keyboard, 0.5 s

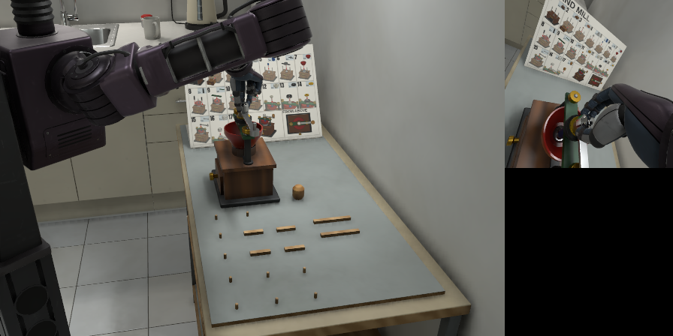R -26 418 1127, -1 100 -1, 36 1 93, 19, tips 13 24 104, 21 54 105, 5 57 105, -9 36 47, -18 35 43. Base. Camera 656, 0 46 89, 100 0 0

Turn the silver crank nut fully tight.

> d1 w1 e57 l1 x15 thumb 0 -3 2 index 1 2 1 middle 1 0 1
